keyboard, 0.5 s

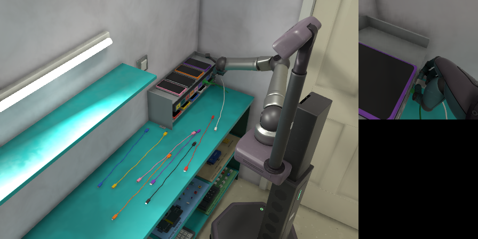R 229 1243 1924, -35 91 23, 49 -3 87, 3, tips 16 35 106, 18 60 108, 7 45 63, -10 43 56, -22 42 51. Base. Camera 2165, 1 64 77, 100 -1 0

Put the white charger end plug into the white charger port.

> a2 k1 j1 x3
